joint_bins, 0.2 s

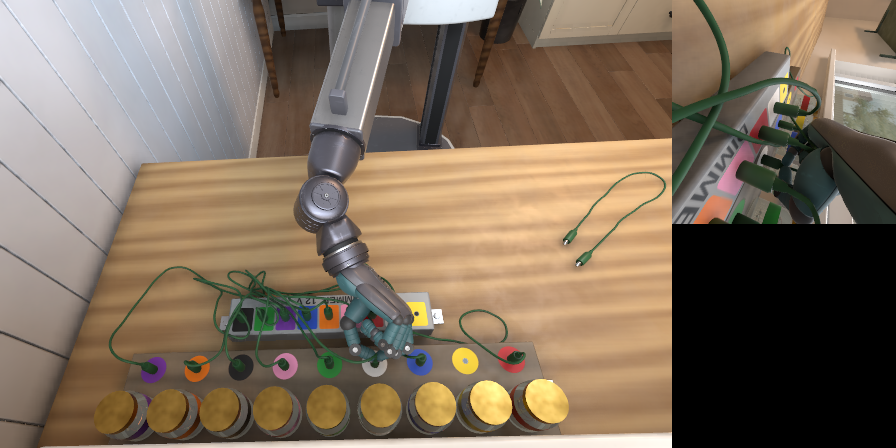R joints 8 77 224 69 -41 -153, 904 -6 57, 86 -11 -50, 13 99 1, 0, tips 16 40 103, 20 53 102, 7 33 70, -8 29 64, -17 31 57. Torso joints 609. Base. Camera 1026 -17 582, -55 -11 -83, -12 99 -5

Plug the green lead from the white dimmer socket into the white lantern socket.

128 131 125 125 127 132 0 126 113 138 124 142 138 128 129 136 127 128 134 128 128 131 128 128 128 128
